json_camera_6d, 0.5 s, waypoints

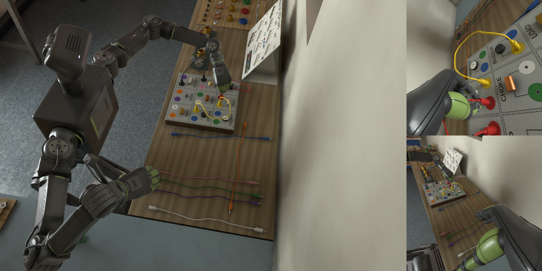R -207 128 973, -26 15 95, 87 -39 30, 96, tips 15 -12 123, 21 106 124, 4 106 125, -13 107 122, -28 104 102. L 91 -220 1588, 21 54 81, -17 -80 58, 0, tips 15 -39 124, 16 -57 125, 6 -43 74, -10 -40 66, -21 -39 59. Base. Camera 1247, 2 -59 -81
{"right": {"position": [-0.207, 0.128, 0.973], "rotation": [-0.420, -0.907, 0.031, 0.869, -0.392, 0.301], "gripper": 0.096, "thumb": [0.015, -0.012, 0.123], "index": [0.021, 0.106, 0.124], "middle": [0.004, 0.106, 0.125], "ring": [-0.013, 0.107, 0.122], "little": [-0.028, 0.104, 0.102]}, "left": {"position": [0.091, -0.220, 1.588], "rotation": [-0.964, 0.257, 0.072, -0.170, -0.799, 0.577], "gripper": 0.000, "thumb": [0.015, -0.039, 0.124], "index": [0.016, -0.057, 0.125], "middle": [0.006, -0.043, 0.074], "ring": [-0.010, -0.040, 0.066], "little": [-0.021, -0.039, 0.059]}, "base": [0.000, 0.000, 0.000]}

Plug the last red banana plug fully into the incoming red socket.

{"right": {"position": [-0.207, 0.129, 0.973], "rotation": [-0.420, -0.907, 0.032, 0.869, -0.392, 0.302], "gripper": 0.096, "thumb": [0.015, -0.012, 0.123], "index": [0.021, 0.106, 0.124], "middle": [0.004, 0.106, 0.125], "ring": [-0.013, 0.107, 0.122], "little": [-0.028, 0.104, 0.102]}, "left": {"position": [0.089, -0.211, 1.601], "rotation": [-0.964, 0.256, 0.072, -0.169, -0.800, 0.576], "gripper": 0.000, "thumb": [0.017, -0.056, 0.117], "index": [0.019, -0.040, 0.118], "middle": [0.006, -0.043, 0.068], "ring": [-0.010, -0.040, 0.060], "little": [-0.020, -0.040, 0.055]}, "base": [0.000, 0.000, 0.000]}
